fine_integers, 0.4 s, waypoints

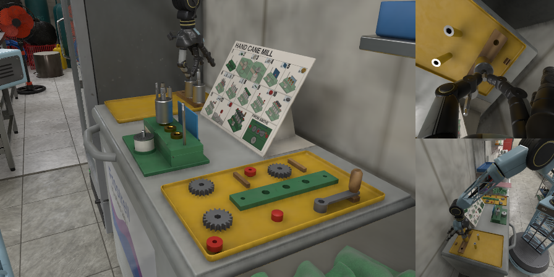R 818 -321 989, 7 -2 -100, 95 -30 7, 6, tips 0 -16 175, 30 121 160, 0 13 178, -30 120 161. Base. Camera -493 -784 1286, 88 26 -39, 29 -96 0
81781,-32142,98948,24881,18201,668,579,0,-1637,17517,3034,12096,16031,0,1272,17760,-3034,12000,16114,0,0,0

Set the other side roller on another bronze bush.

81694,-32214,106124,24844,18221,682,0,0,767,16315,3034,10778,16994,0,-2274,15635,-3034,10759,17002,3,-3,0
